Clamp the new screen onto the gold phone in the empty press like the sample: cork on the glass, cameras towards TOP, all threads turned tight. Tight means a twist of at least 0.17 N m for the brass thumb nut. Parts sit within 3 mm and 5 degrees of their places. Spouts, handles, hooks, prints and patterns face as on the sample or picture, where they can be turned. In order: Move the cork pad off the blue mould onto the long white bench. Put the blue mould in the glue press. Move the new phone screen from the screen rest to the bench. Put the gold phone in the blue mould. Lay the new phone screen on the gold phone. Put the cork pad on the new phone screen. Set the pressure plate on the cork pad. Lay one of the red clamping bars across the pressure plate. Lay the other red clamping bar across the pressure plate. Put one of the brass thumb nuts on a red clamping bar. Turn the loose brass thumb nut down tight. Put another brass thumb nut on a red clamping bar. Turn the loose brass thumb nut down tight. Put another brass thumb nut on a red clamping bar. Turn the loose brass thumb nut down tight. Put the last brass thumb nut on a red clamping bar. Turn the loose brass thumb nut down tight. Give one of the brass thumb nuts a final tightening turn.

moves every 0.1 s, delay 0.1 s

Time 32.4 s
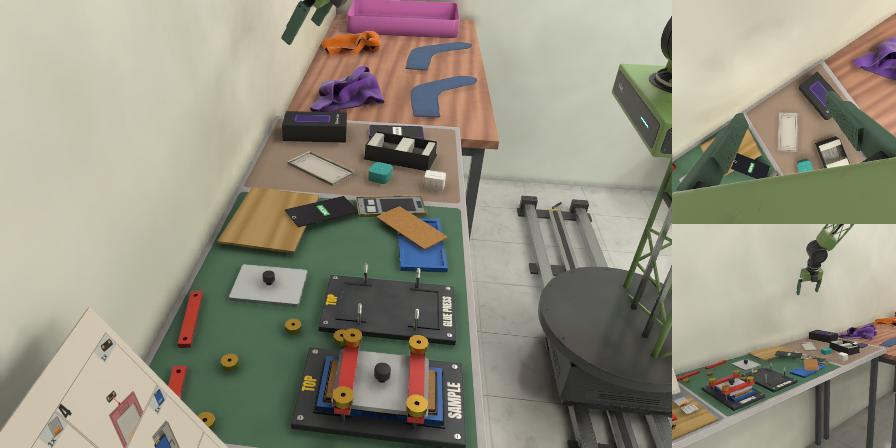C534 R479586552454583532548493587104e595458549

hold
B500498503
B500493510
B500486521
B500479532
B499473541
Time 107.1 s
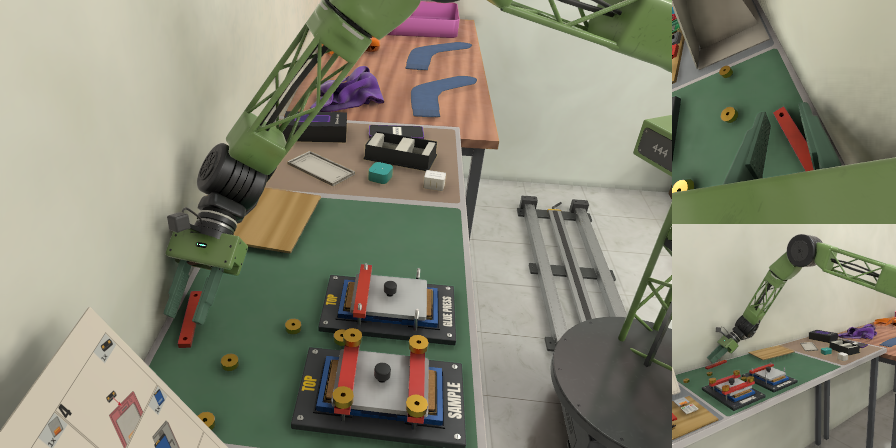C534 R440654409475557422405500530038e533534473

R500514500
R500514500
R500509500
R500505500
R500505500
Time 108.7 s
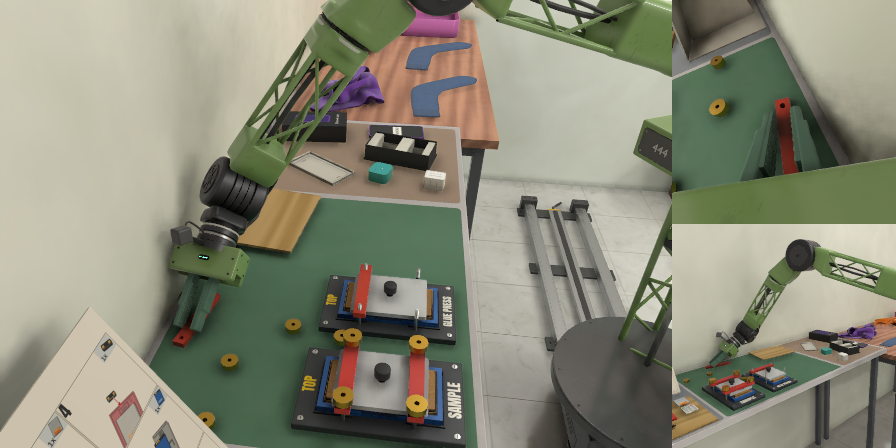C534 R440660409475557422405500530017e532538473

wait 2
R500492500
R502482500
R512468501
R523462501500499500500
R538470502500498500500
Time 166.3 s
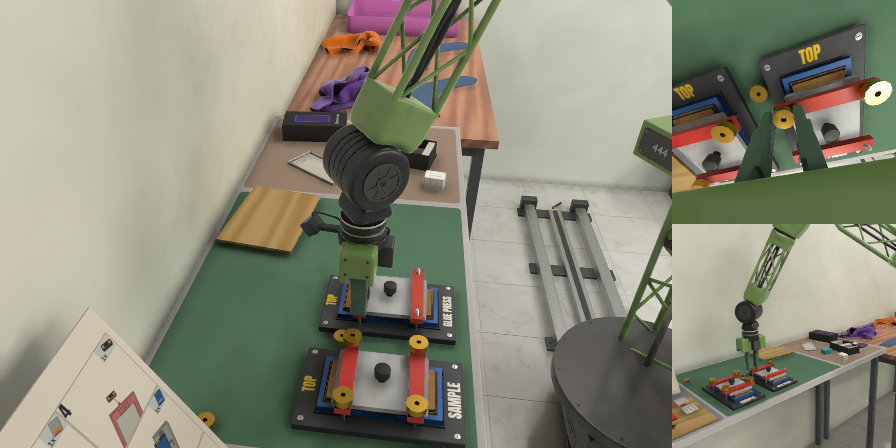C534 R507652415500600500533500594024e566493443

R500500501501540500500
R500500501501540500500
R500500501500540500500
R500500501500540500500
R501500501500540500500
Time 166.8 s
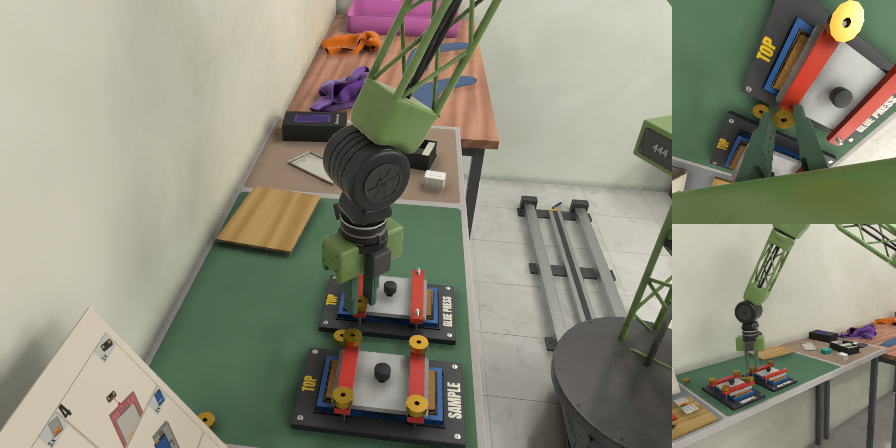C534 R507652415500600500589500546024e566493443

R501500501500540500500
R501500501500540500500
R501500501500540500500
R501500501500540499500
R501500501501540499500
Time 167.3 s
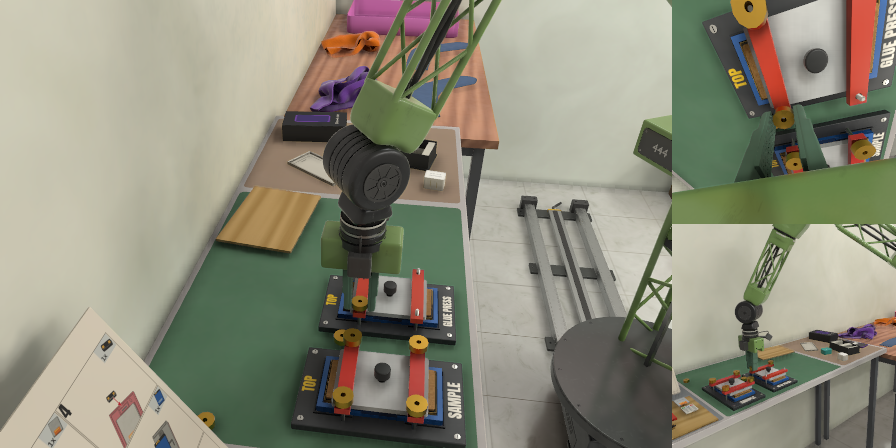C534 R507652415500600500598500479024e566493443

R501500501501540499500
R501500501500541500500
R501500501500541500500
R501500501500540500500
R501500501500540500500
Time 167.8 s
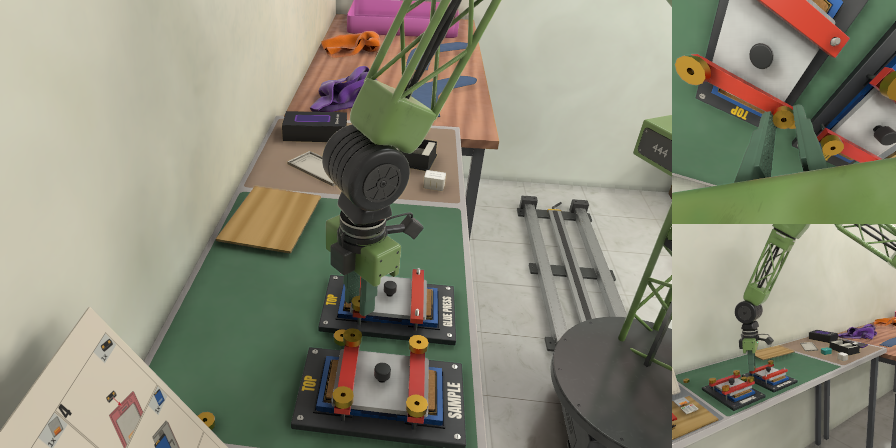C534 R507652415500600500549500413024e566493443

R502500501500540499500
R502500501500540499500
R502500501500540500500
R502500500500540500500
R502500500500540499500
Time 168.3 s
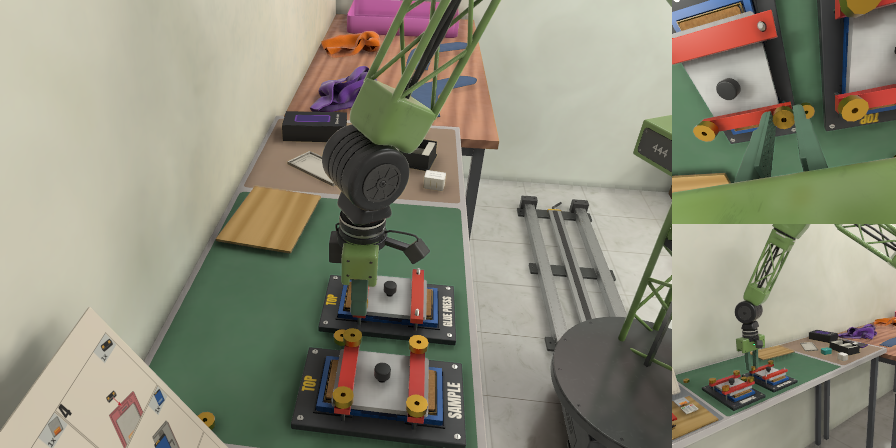C534 R507652415500600500483500401024e566493443

R502500500500540499500
R501500500500540500500
R501500500500540500500
R501501500500540500500
R501501500500540500500
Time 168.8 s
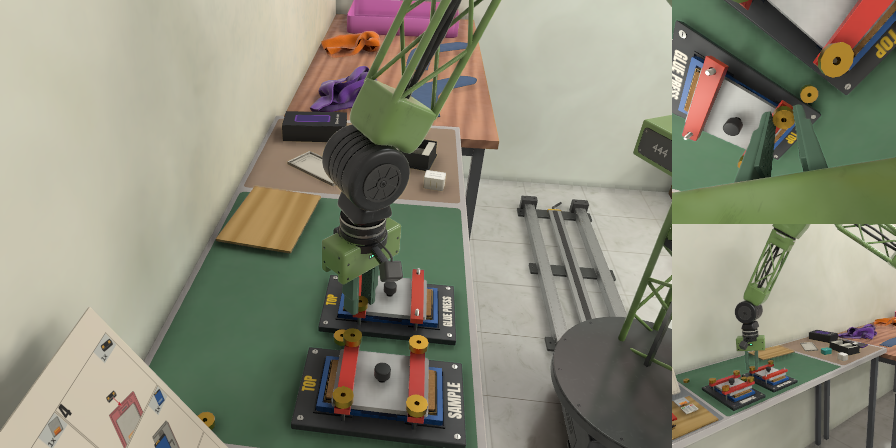C534 R507652415500600500416500446024e566493443

R501501500500540500500
R501501500500540500500
R501501500500540500500
R501501500500540500500
R501501500500540500500
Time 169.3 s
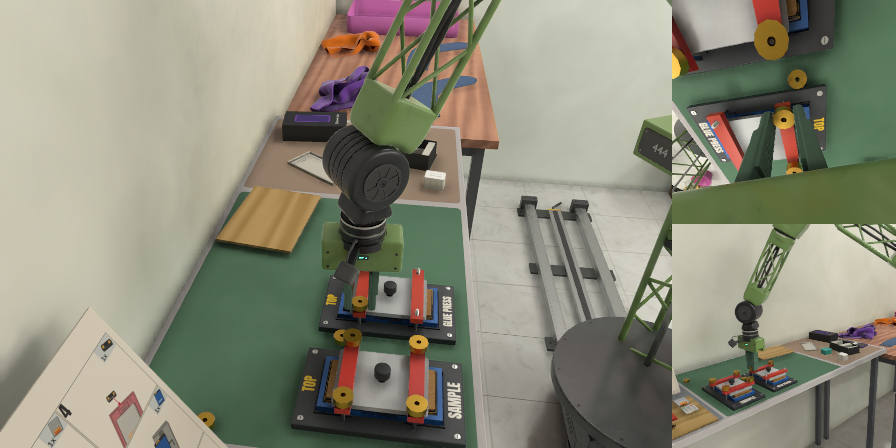C534 R507652415500600500401500512024e566493443

R501501500500540500500
R501501500500540500500
R500501500500535500510
R500501500500520500509
hold
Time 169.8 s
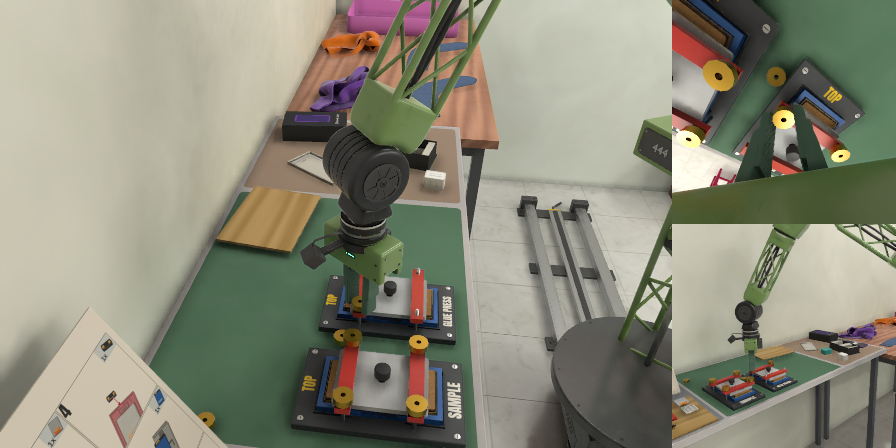C534 R507652415500600500434500575026e566493443

R501500500500501500500
R500499500500495500500
R500499500500479500500
R500500500500465500500
R500501500500460500500
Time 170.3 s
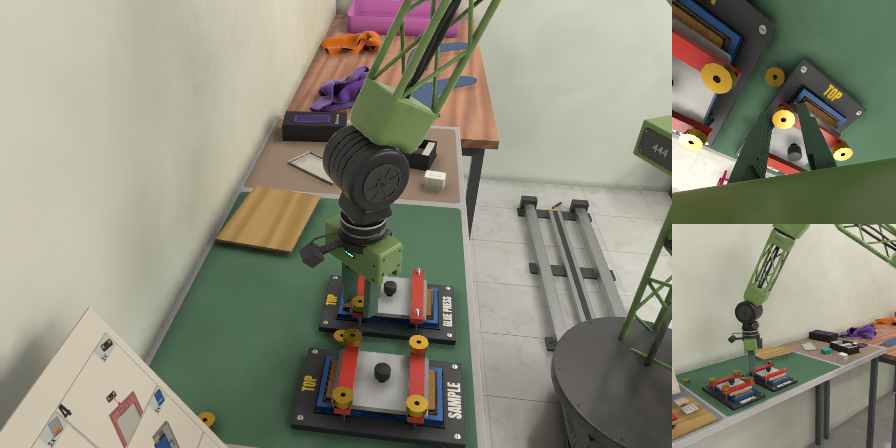C534 R507652415500600500428500570033e566493443

R500500500500460500500
R500500500500460500500
R500500500500459500500
R500500500500459500500
R500500500500460500500
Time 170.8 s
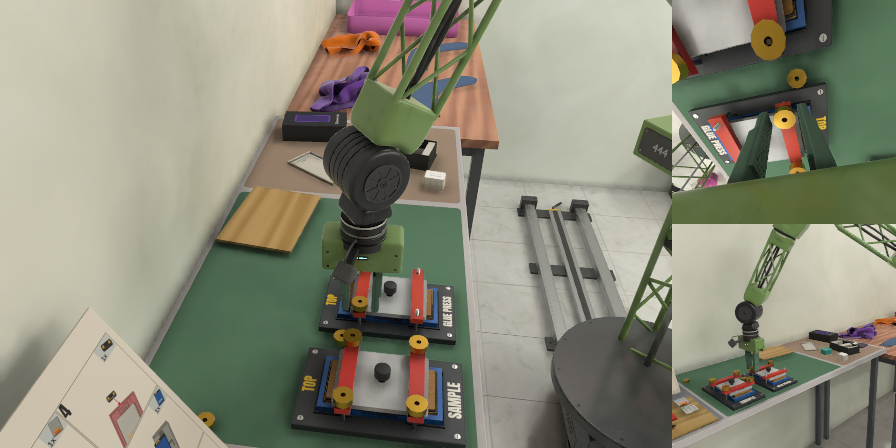C534 R507652415500600500400500493033e566493443

R500500500500460500500
R500500500500459500500
R500500500500459500500
R500500500500459500500
R500500500500460499500
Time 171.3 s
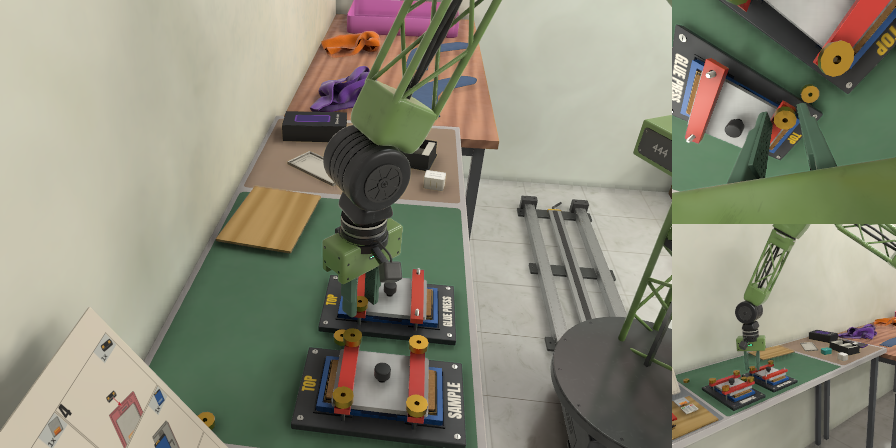C534 R507652415500600500428500431033e566493443

R500500500500460499500
R500500500500459500500
R500500500500459500500
R500500500500460500500
R500500500500460500500
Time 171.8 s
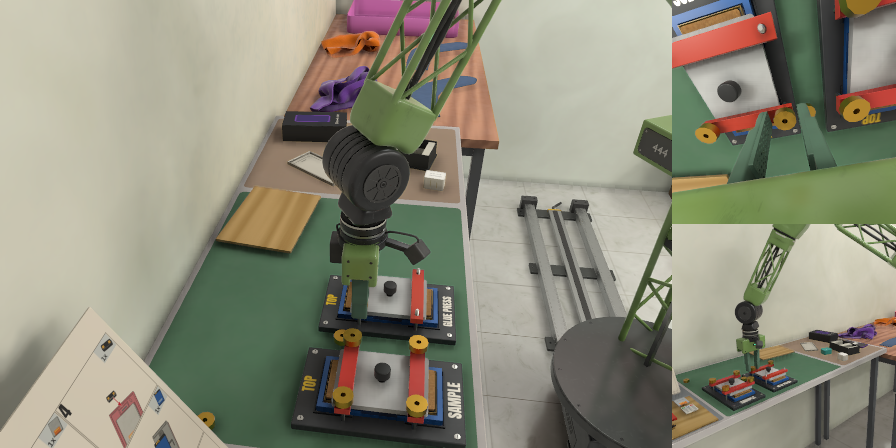C534 R507652415500600500504500400033e566493443

R500500500500459500500
R500500499500459500500
R500500500500460500500
R500500500500460500500
R500500500500459500500
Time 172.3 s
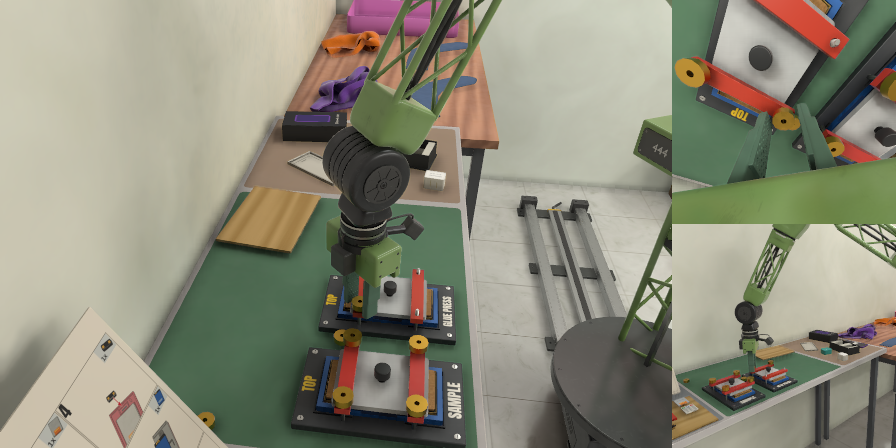C534 R507652415500600500567500426033e566493443

R500500500500459500500
R500500500500459500500
R500500500500460500500
R500500500500460499500
R500500500500459499500
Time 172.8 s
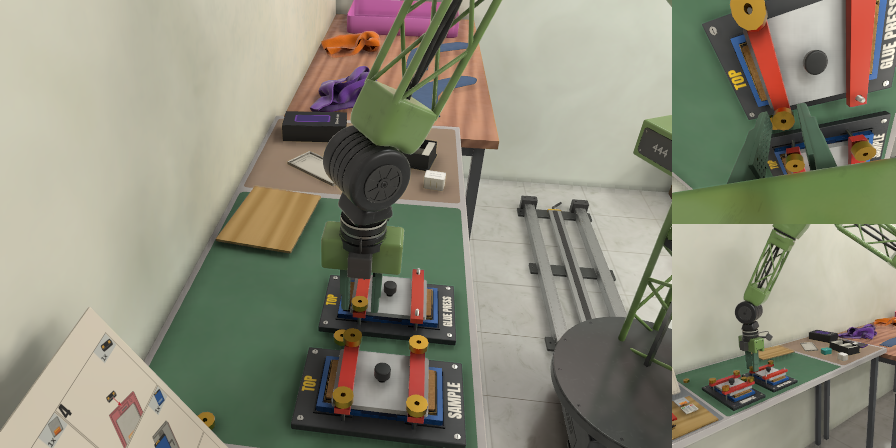C534 R507652415500600500600500501033e566493443

R500500500500459500500
R500500500500460500500
R500500500500460500500
R500500500499459500500
R500500500499459500500
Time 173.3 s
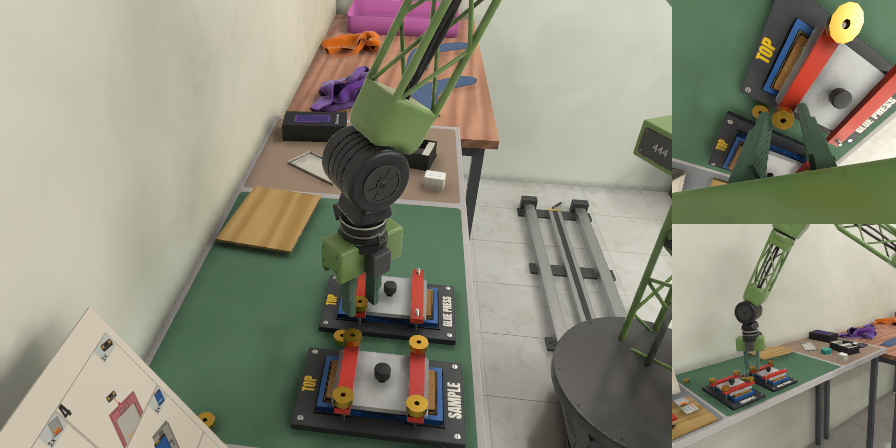C534 R507652415500600500571499571033e566493443

R500500500500460500500
R500500500500460500500
R500500500500459500500
R500500500500459500500
R500500500500467500500
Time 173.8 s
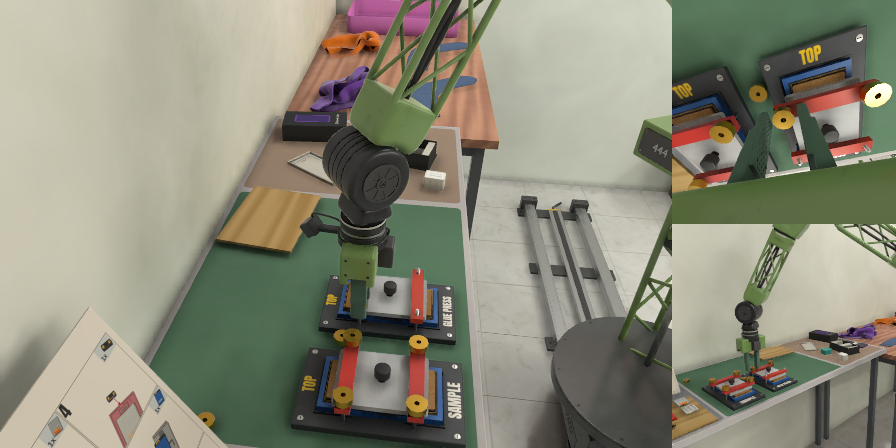C534 R507652415500600500501500600033e566493443

R500500500500483500500
hold
hold
R500500500500501500488
hold
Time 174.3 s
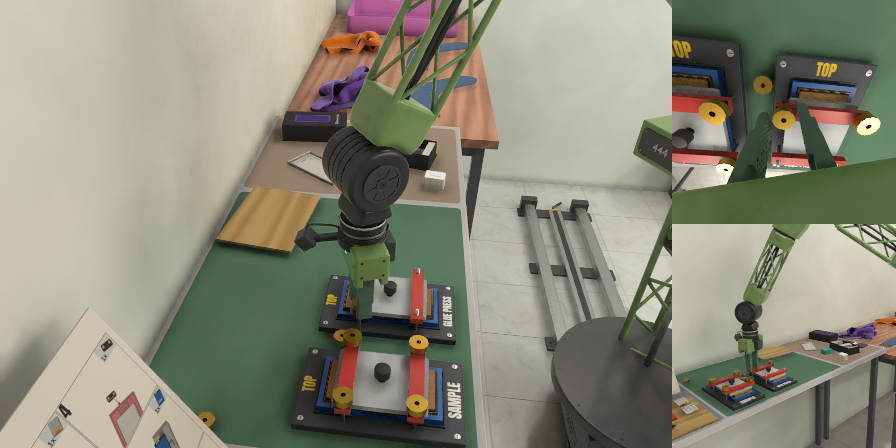C534 R507652415500600500478500598033e566493443

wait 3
R500500500500500500496
hold
hold
R500500500500517500500
R500500500500534500500
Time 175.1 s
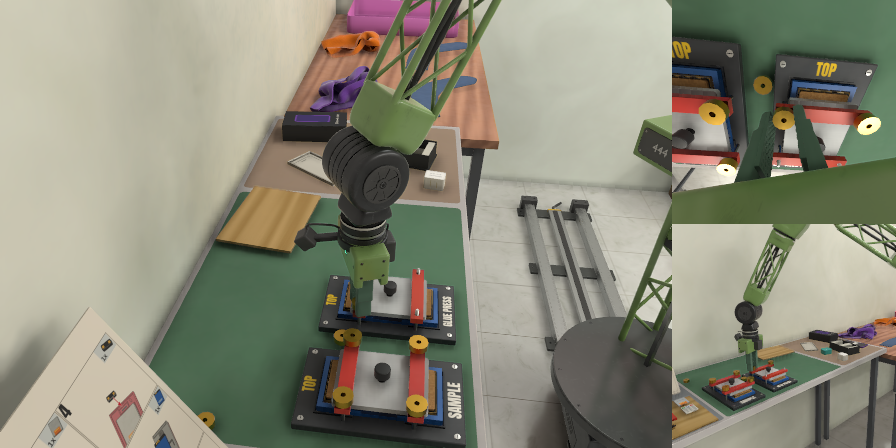C534 R507652415500600500479500598024e566493443

R500500500500540500500
R500500500500540500500
R500500500500541500500
R500500501500541500500
R500500501500540500500
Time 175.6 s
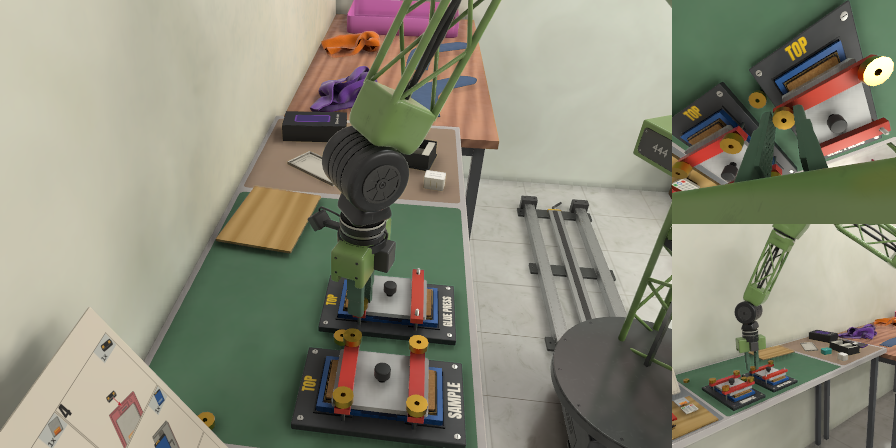C534 R507652415500600500555500584024e566493443

R500500501500540500500
R500500501501541500500
R501500501501541500500
R501500501500540500500
R501500501500540500500
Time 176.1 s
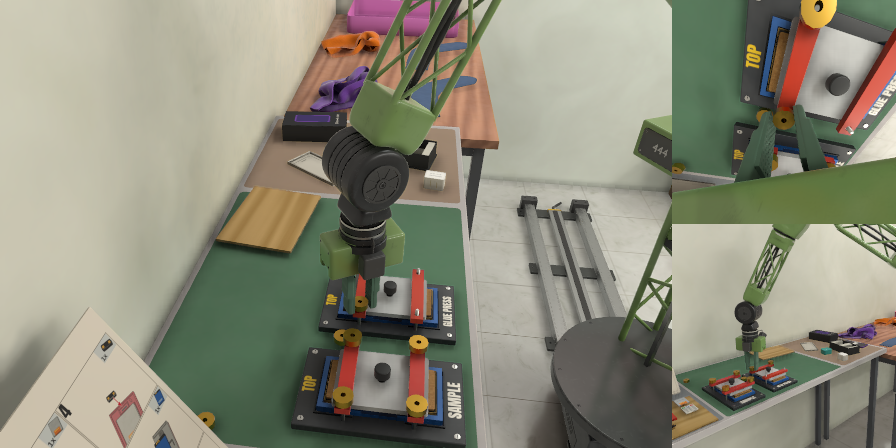C534 R507652415500600500598500522024e566493443

R501500501501541500500
R501500501501541500500
R501500501500540500500
R501500501500540500500
R501500501500541500500
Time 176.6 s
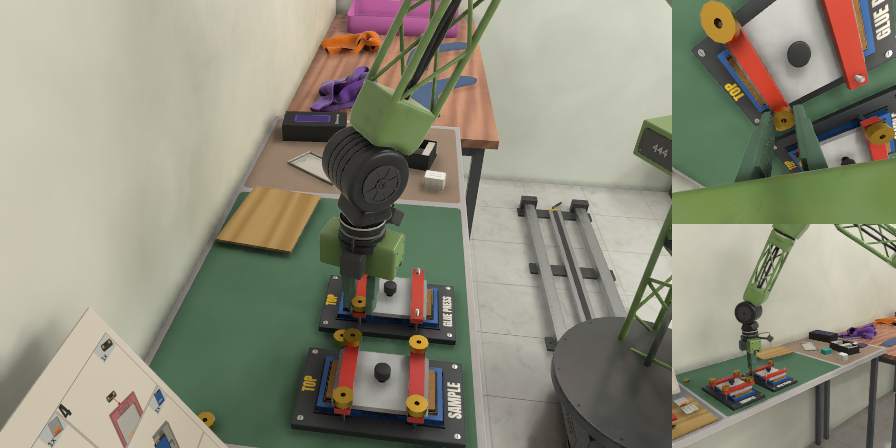C534 R507652415500600500586500448024e566493443

R501500501501541500500
R501500501501540500500
R501500501500540500500
R501500501500541500500
R501500501500541500500
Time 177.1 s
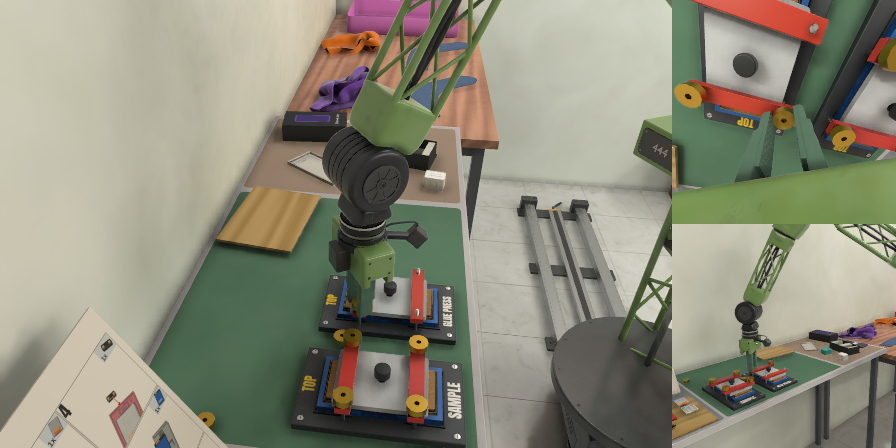C534 R507652415500600500533500405024e566493443

R501500500500540500500
R501500500500540499500
R501500500500541500500
R501500501500541500500
R501500500500540500500
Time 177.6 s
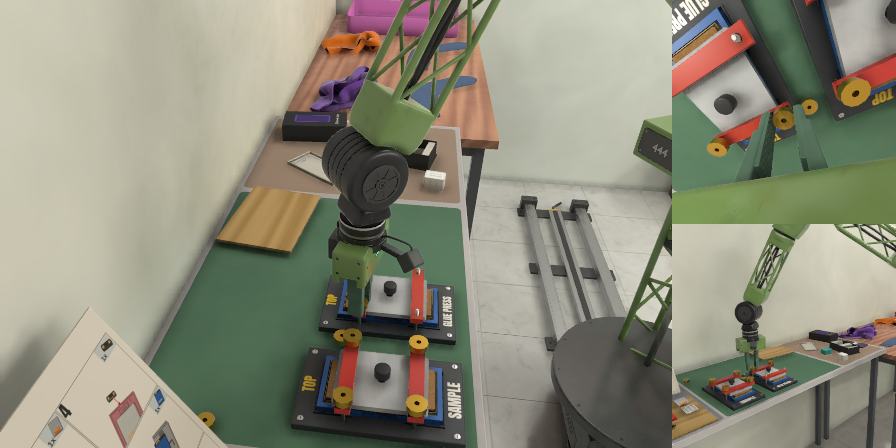C534 R507652415500600500457500410024e566493443

R501500500500540500500
R501500500500541500500
R501500500500541500500
R501500500500540500500
R501500500500540500500
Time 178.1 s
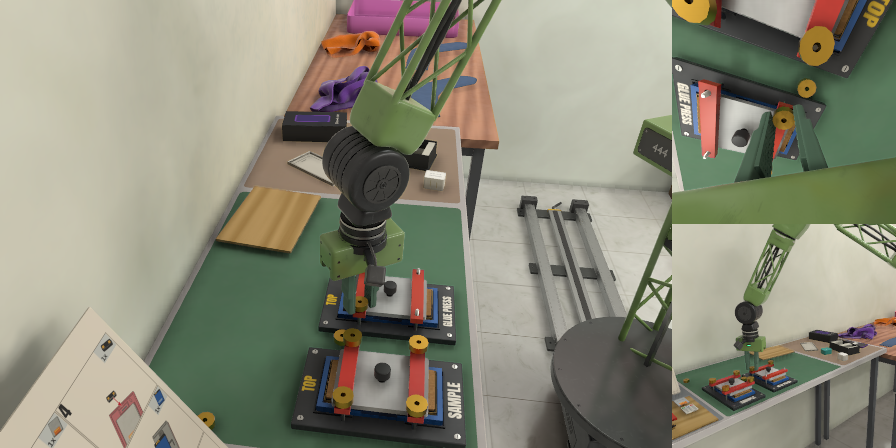C534 R507652415500600500404500472024e566493443

R501500500500541500500
R501500500500541500500
R501500500500540500500
R501500500500540500500
R501500500500541500500
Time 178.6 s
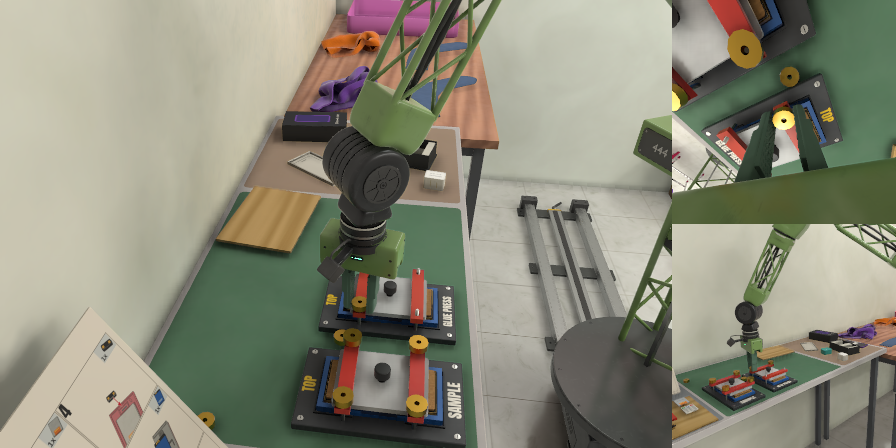C534 R507652415500600500412500547024e566493443

R501500500500536500510
R501500500500520500509
hold
hold
R499500500500495500500
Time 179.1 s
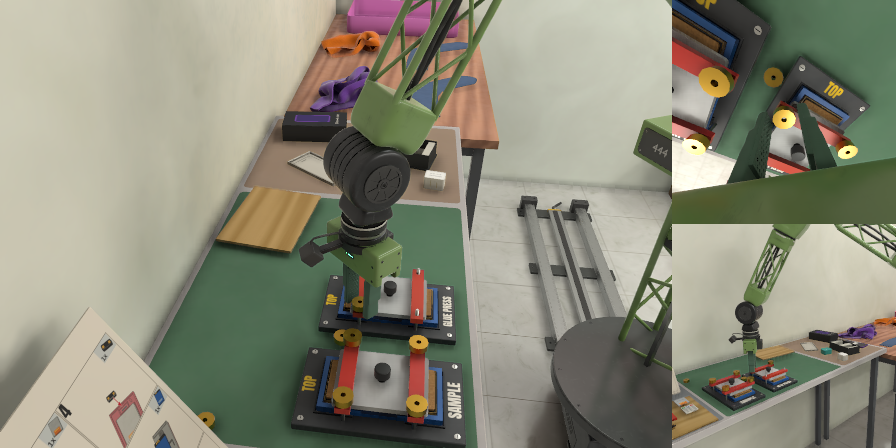C534 R507652415500600500438500578033e566493443

R499500500500480500500
R500500500500466500500
R501500500500461500500
R500500500500460500500
R500500500500460500500
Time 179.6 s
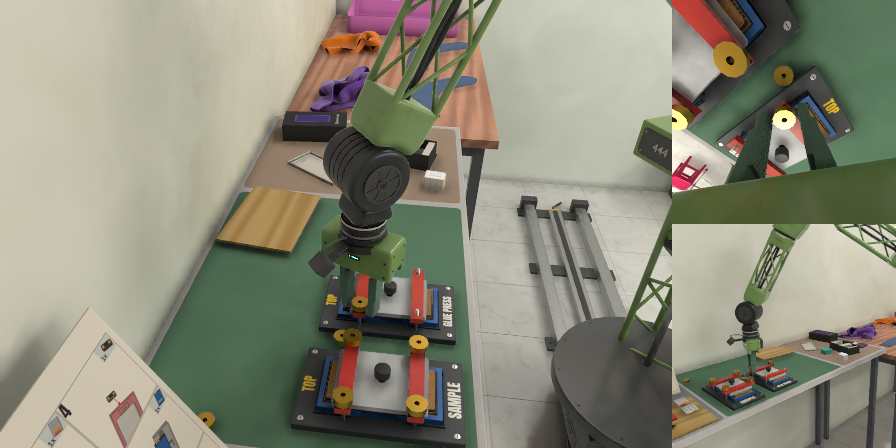C534 R507652415500600500408500538033e566493443

R500500500500461500500
R500500500500461500500
R500500500500460500500
R500500500500460500500
R500500500500460500500
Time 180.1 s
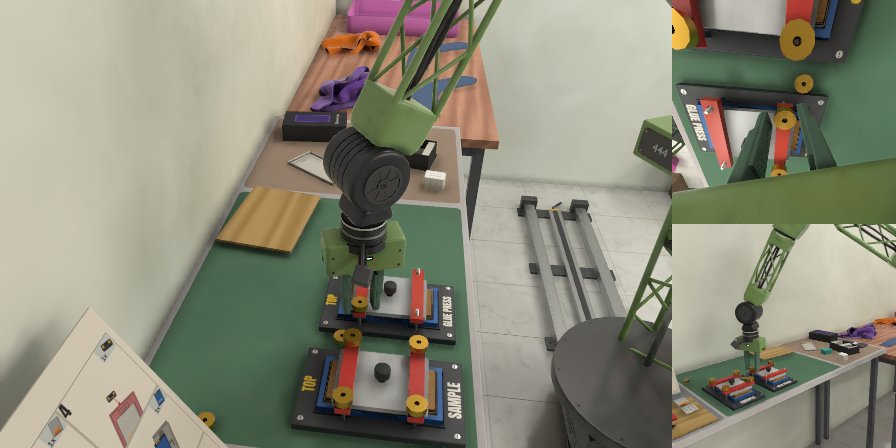C534 R507653415500600500406500465033e566493443

R500500500500460499500
R500500500500461499500
R500500500500461500500
R500500500500460500500
R500500500500460500500
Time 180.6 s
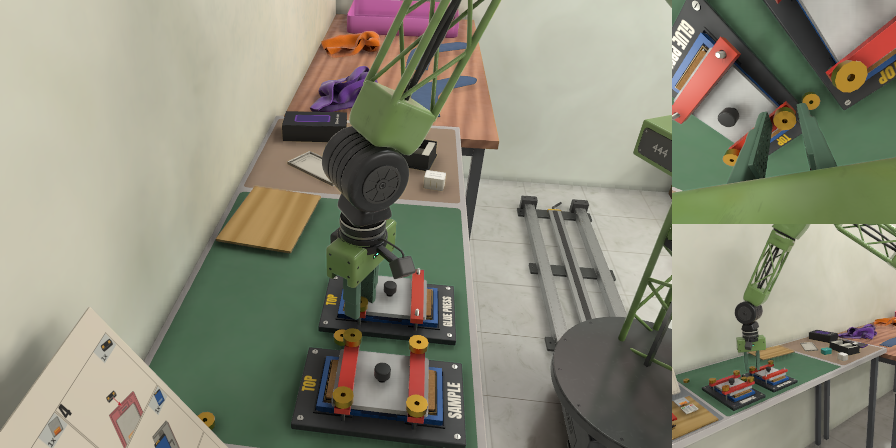C534 R507652415500600500456500410033e566493443

R500500500500461500500
R500500500500461500500
R500500500500460500500
R500500500500460500500
R500500500500460500500
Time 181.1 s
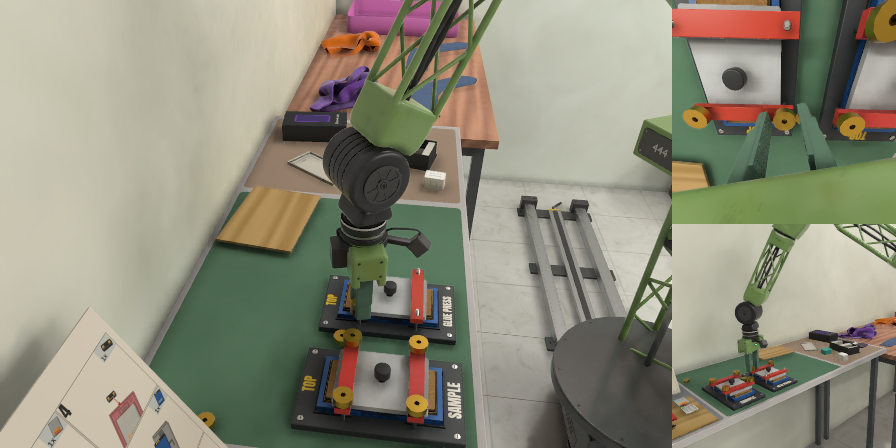C534 R507653415500600500529500404033e566493443

R500500500500460500500
R500500500500461500500
R500500500500461500500
R500500500500460500500
R500500500500460499500
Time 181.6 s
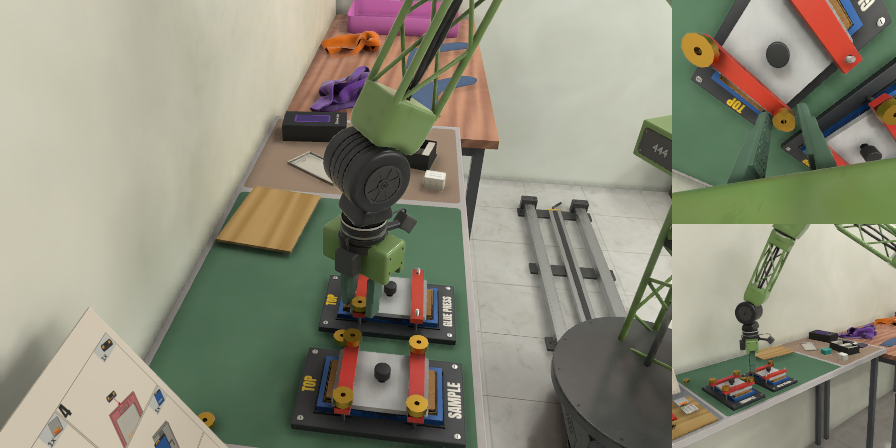C534 R507653415500600500587500450033e566493443

R500500500500460499500
R500500500500461500500
R500500500500461500500
R500500500500471500500
R500500500500487500500
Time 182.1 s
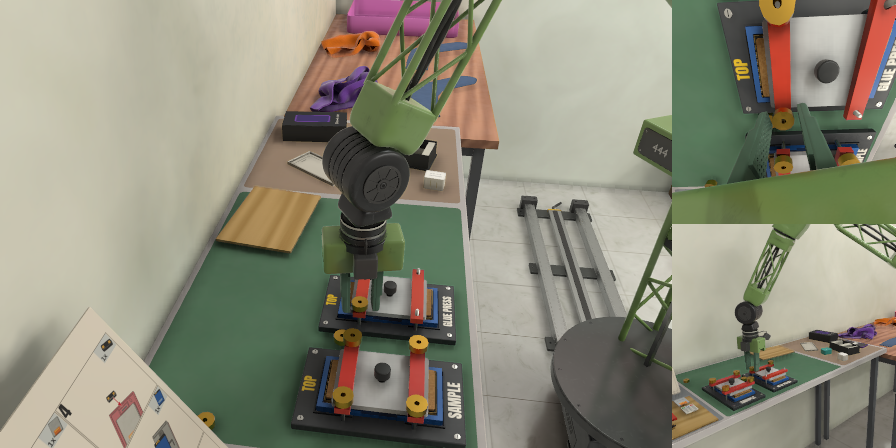C534 R507652415500600500599500516033e566493443

R500500500
R500500500500500500484
hold
hold
hold
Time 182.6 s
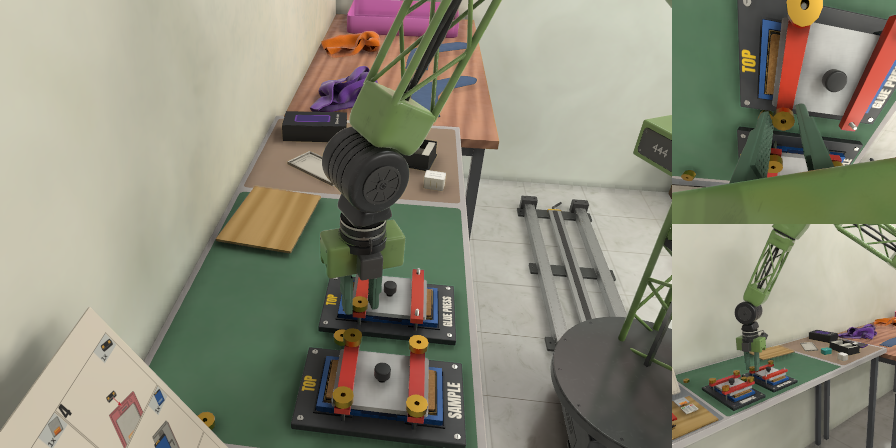C534 R507653415500600500596500527026e565493443

hold
hold
R501500500500500500492
hold
hold
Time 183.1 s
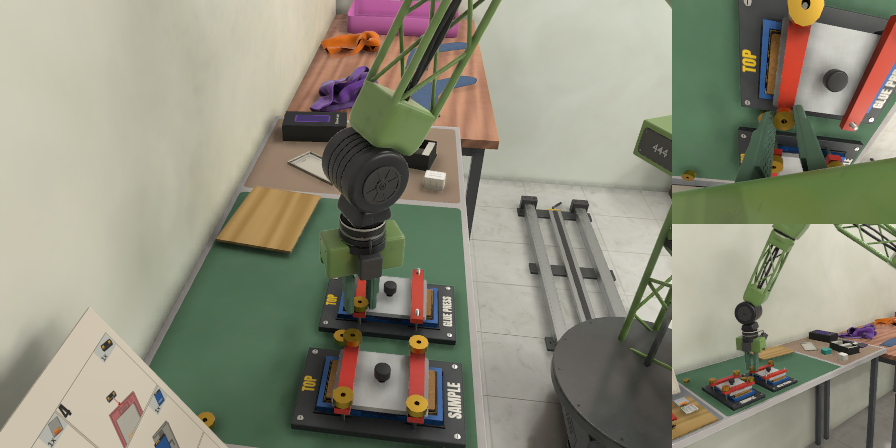C534 R507653415500600500596500527024e565494443

hold
hold
R501500500500517500500
R501500500500534500500
R501500500500540500500
R501500500500541500500
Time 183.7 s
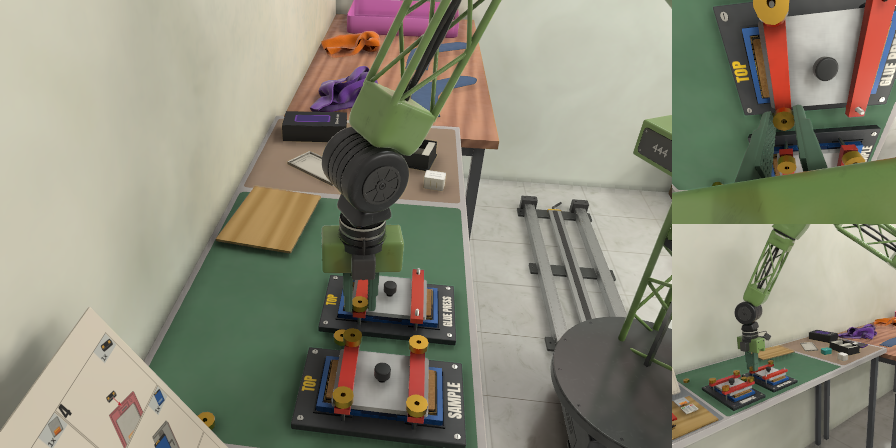C534 R507653415500600500599500488023e565494443

R501500500500541500500
R501500500500541500500
R501500500500541500500
R501500500500541500500
R501500500500541500500
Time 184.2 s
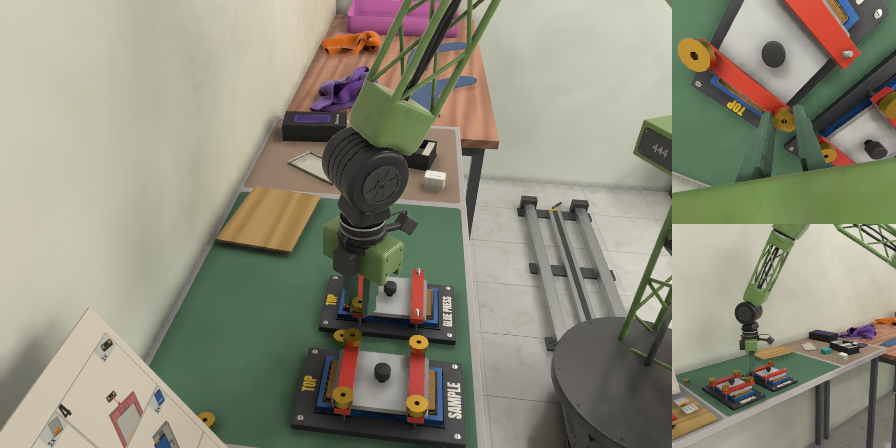C534 R507653415500600500563500423023e565494443

R501500500500541500500
R501500500500541500500
R501500500500541500500
R501500500501539500500
R501500500501529500500
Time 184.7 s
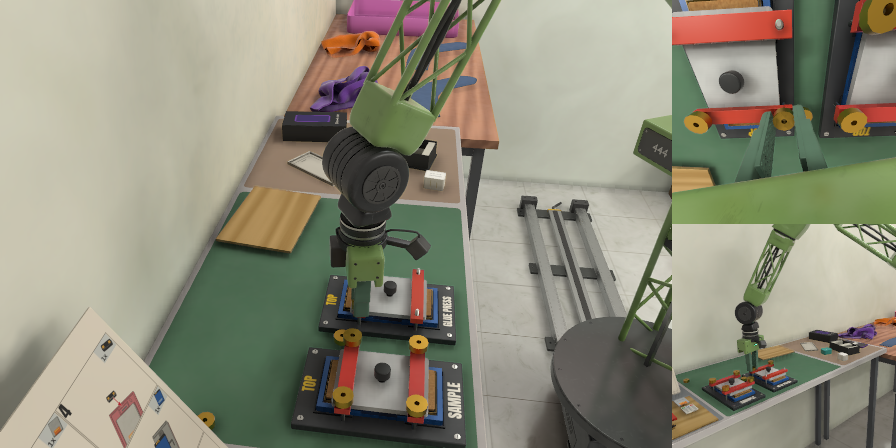C534 R507653415500600500494500400023e565493443

R501500500500519500500
R501500501500515500500
R501500501501514500500
R501500500500514500500
R501500500500514500500
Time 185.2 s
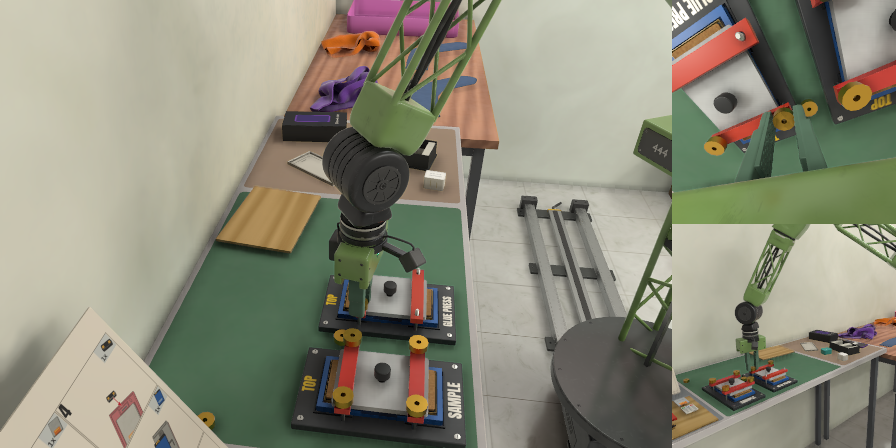C534 R507653415500600500464500407023e565493443

R501500500500514500500
R501500501500518500500
R501500501500529500500
R501500500500537500500
R501500500500528500500
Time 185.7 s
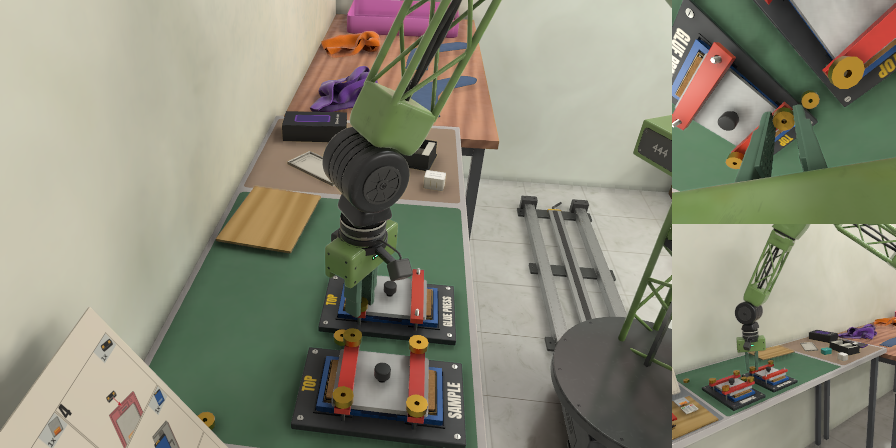C534 R507653415500600500432500427023e565493443

R501500501500512500500
hold
hold
R501500500500517500500
R501500500500534500500
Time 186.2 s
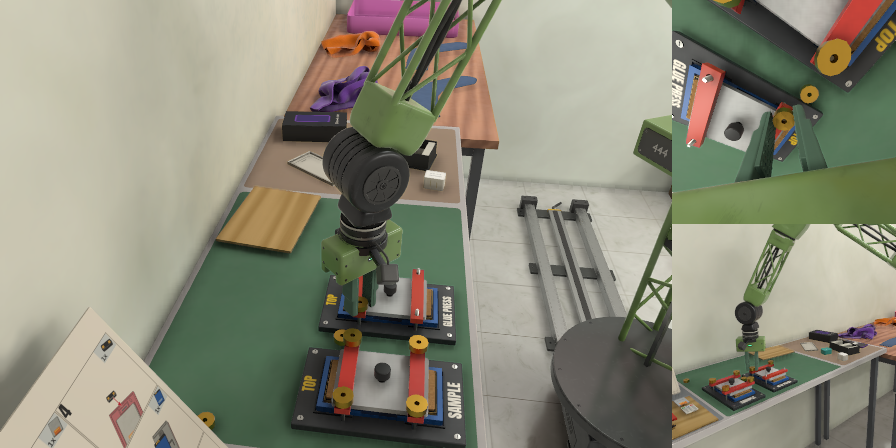C534 R507653415500600500418500442023e565493443

R501500501500531500500
R501500501500516500500
hold
hold
R501500501500518500500
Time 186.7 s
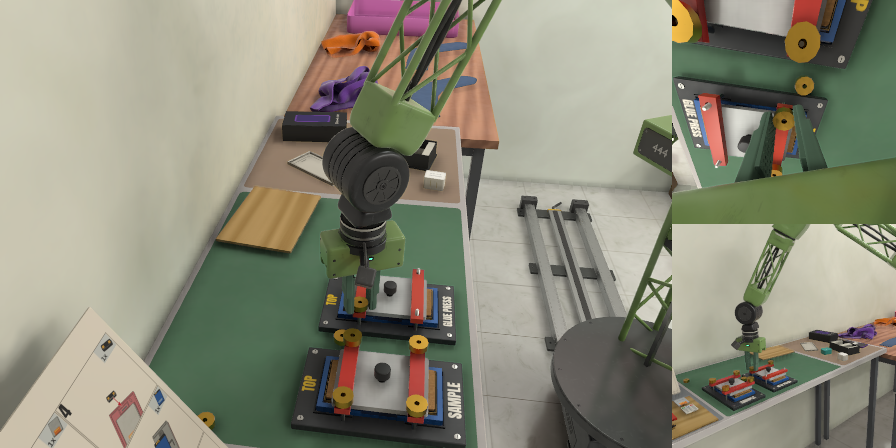C534 R507653415500600500404500473023e565493443

R501500501500535500500
R501500501500532500500
R501500501500516500500
hold
hold
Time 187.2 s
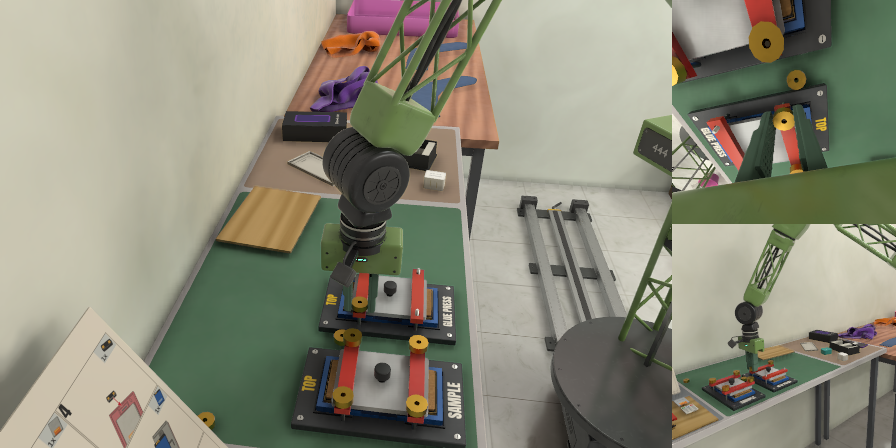C534 R507653415500600500400500510023e565493443

R501500501500519500500
R501500501500536500500
R501500501500533499500
R501500501500517499500
hold
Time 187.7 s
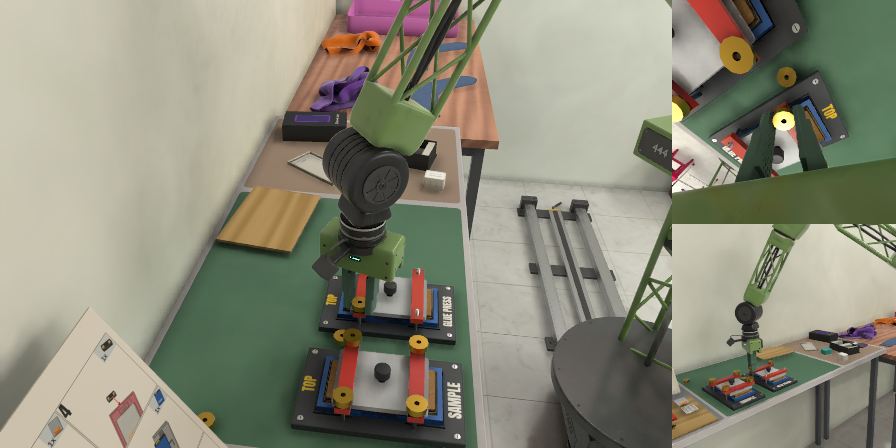C534 R507653415500600500411500545024e565494443

hold
R501500500501503500510
R501500500501502500509
R500500500500502500500
hold
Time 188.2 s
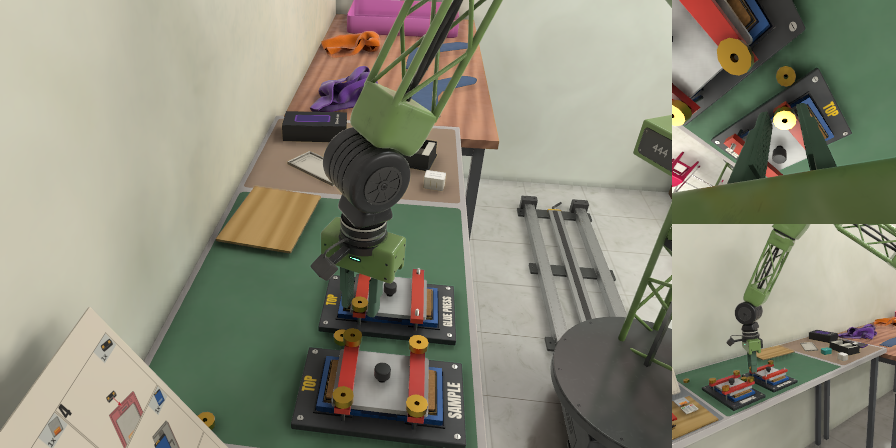C534 R507653415500600500412500547033e565494443

hold
hold
R500491500500499500500
R498483498500496500500
R492480493500484500500
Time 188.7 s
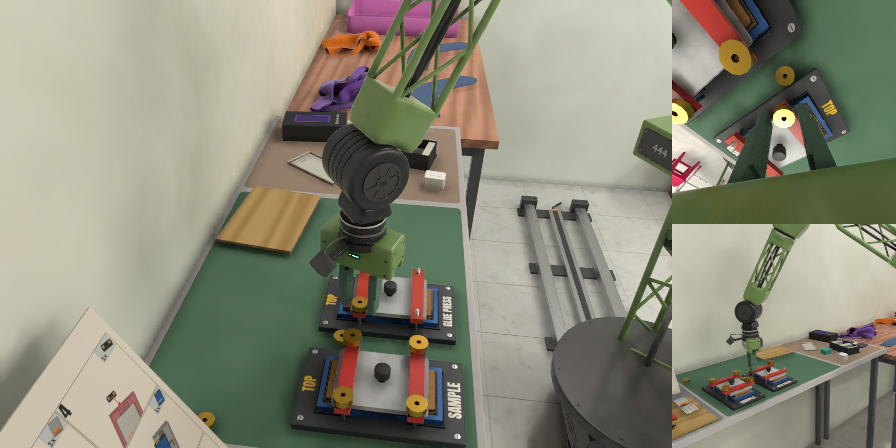C534 R507650415500600500411500546033e566493443

R484486486500472500500
R481494483500466500500
R480500483500464500500
R480503483500463500500
R480504483500463500500
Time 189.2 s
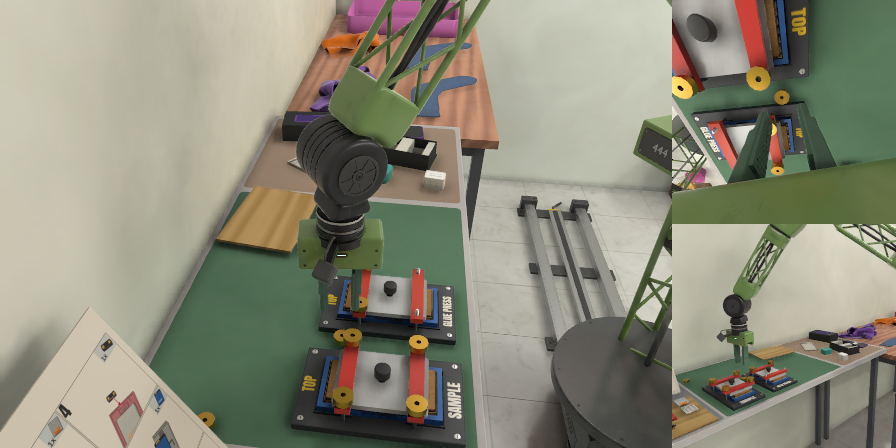C534 R498646407500600500400500492033e566494441

R480504483500464500500
R480504483500464500500
R481503483499464500500
R480503483499464500500
R480504483500464500500
